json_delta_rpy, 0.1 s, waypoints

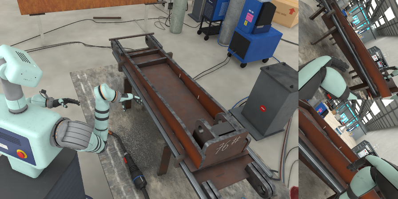R 409 -321 498, 16 -32 -94, 66 -67 34, 76, tips 13 -6 105, 17 81 107, 3 85 105. L 356 25 411, -21 -96 17, -90 25 36, 77, tips 13 6 104, 18 -84 105, 3 -84 105. Camera -463 -669 1411, 71 21 -67, 35 -93 8

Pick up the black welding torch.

{"right": {"position": {"x": -9.4, "y": 0.3, "z": -75.6}, "rotation": {"roll": -1.2, "pitch": 3.9, "yaw": 0.6}, "grip": 0.93, "thumb": {"thumb_x": -0.1, "thumb_y": -0.1, "thumb_z": -0.5}, "index": {"index_x": 0.4, "index_y": 3.3, "index_z": -1.4}, "middle": {"middle_x": 0.0, "middle_y": -0.2, "middle_z": 0.0}}, "left": {"position": {"x": -4.5, "y": -3.0, "z": -12.2}, "rotation": {"roll": -0.7, "pitch": 1.1, "yaw": 0.1}, "grip": 0.95, "thumb": {"thumb_x": 0.1, "thumb_y": -0.3, "thumb_z": 0.4}, "index": {"index_x": -0.1, "index_y": -0.1, "index_z": 0.0}, "middle": {"middle_x": 0.0, "middle_y": -0.2, "middle_z": 0.0}}}
